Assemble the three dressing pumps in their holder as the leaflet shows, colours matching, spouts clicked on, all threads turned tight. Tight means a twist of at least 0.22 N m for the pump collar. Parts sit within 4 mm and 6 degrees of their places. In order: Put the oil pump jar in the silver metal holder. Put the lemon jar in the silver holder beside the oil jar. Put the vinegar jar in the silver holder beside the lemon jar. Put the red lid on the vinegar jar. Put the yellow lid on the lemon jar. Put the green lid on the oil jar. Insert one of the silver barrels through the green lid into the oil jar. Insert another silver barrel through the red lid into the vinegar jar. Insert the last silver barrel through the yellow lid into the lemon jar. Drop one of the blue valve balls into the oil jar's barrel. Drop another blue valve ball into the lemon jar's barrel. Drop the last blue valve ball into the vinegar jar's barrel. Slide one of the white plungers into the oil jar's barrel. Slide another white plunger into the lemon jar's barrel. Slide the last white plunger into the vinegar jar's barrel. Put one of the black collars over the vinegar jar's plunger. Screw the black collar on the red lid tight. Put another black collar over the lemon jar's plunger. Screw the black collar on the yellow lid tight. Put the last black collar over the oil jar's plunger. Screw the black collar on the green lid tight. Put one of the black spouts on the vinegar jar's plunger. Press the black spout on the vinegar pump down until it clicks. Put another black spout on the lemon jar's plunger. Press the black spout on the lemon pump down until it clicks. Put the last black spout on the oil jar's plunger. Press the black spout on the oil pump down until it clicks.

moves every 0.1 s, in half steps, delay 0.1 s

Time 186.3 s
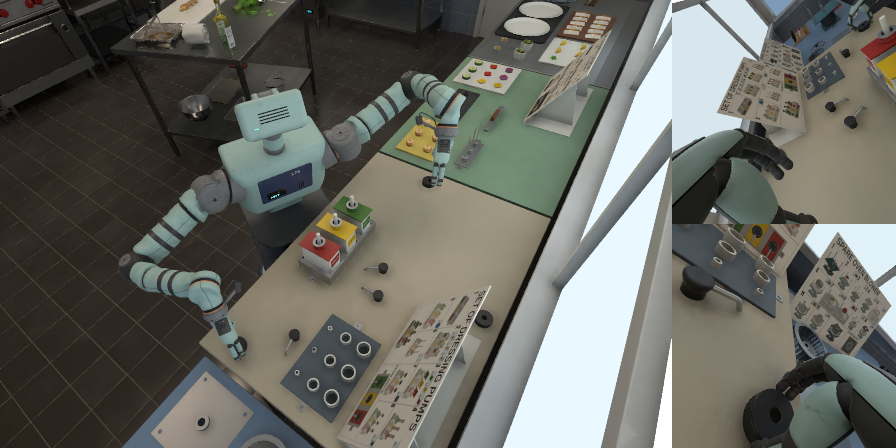C551 R413750349500600499541500409052t513508605i520572605m506573605e336720400 L562692450500600500514500599046t513490604i520432606m505432605e554670541

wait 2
Rt500501500i500497500m500497500
R498498499t500504500i500495500m500495500
R498500499i500495500m500495500
R499500502i500495500m500495500
Rt500503500i500495500m500495500
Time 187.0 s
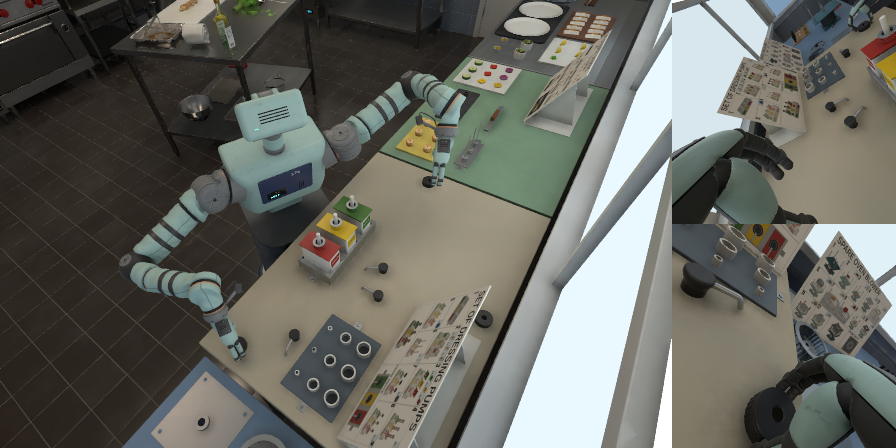C551 R413751349500600499542500409050t513508605i520570605m506569605e336721400 L562692450500600500514500599046t513490604i520432606m505432605e554670541

Rt500503500i500495500m500495500
Rt500499500i500495500m500499500
Rt500505500i500498500m500498500
R499494502t501516498i499495499m500494498
R498474504500496500500t502525496i499491499m499489497
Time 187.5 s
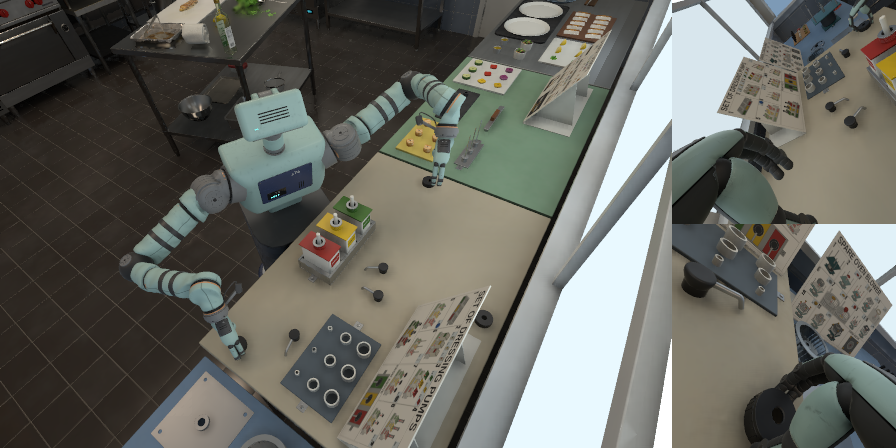C551 R413751349500600499542500409044t512508605i520565605m506565606e336721400 L562692450500600500514500599046t513490604i520432606m505432605e554670541

R500454511500488500500t502525495i499489498m499489496
R507442540500470500500t502526494i499486497m499486496
R516436570500452500500e483466508
R522446592502442501500e485478511
R527458601503438499500e490488509
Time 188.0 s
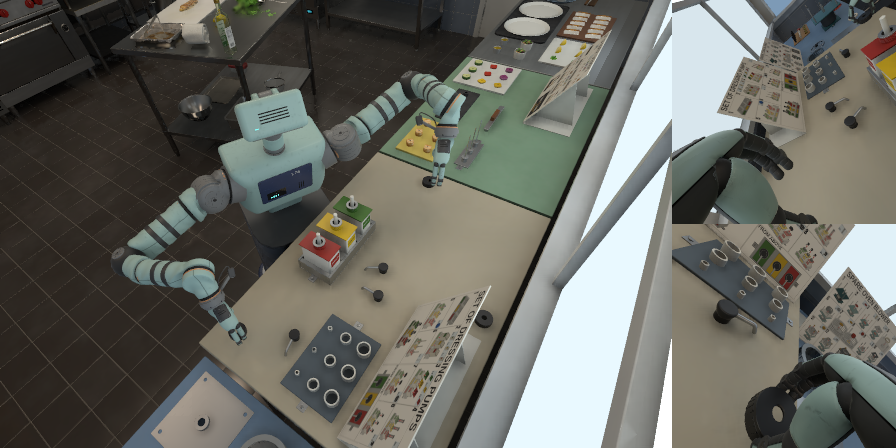C551 R416737360499600499565499424041t513510604i520565605m505564605e332712401 L562692450500600500514500599046t513490604i520432606m505432605e554670541

R532462603503434499500e501494498
R537464601502430501500e513498484
R544462595502424501500e531500468
R549458588502420501500e551500452
R553456579502418501500e572502439
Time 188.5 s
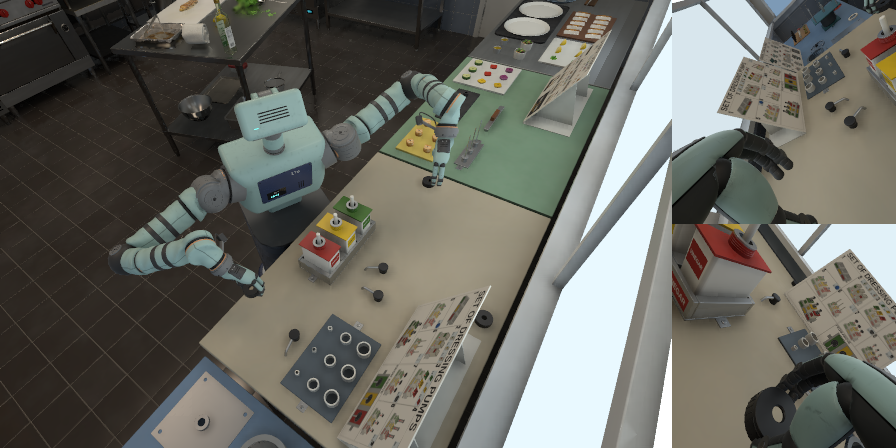C551 R425729384499600499596500473041t513510604i520565605m505564605e335711398 L562692450500600500514500599046t513490604i520432606m505432605e554670541

R560456569504418500500e590502432
R565454561503418499500e612500431
R570452554502418501500e632494435
R578452551502420501500e647484445
R586450548500424500500e654476459
